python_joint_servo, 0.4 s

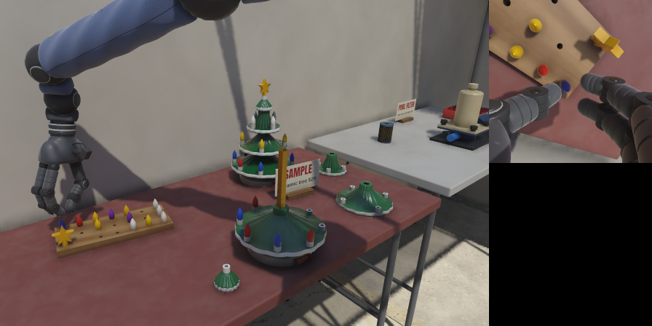R joints 79 21 -121 25 -60 38 23, 1017 -412 826, 1 22 -97, 15 96 22, 19, tips 0 -22 177, 15 20 178, -15 19 178. Torso joints 838. Base. Camera 337 239 1268, 28 -89 -37, -95 -30 0
arm.servo_j([1.385, 0.362, -2.104, 0.431, -1.047, 0.659, 0.409])
arm.gripper.move(0.019)
arm.move_thumb(0.000, -0.022, 0.177)
arm.move_index(0.015, 0.020, 0.178)
arm.move_middle(-0.015, 0.019, 0.178)
torso.move(0.838)
base.move(0.000, 0.000, 0.000)

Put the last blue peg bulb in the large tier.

arm.servo_j([1.347, 0.269, -2.275, 0.267, -0.956, 0.829, 0.495])
arm.move_middle(-0.015, 0.020, 0.178)
torso.move(0.837)
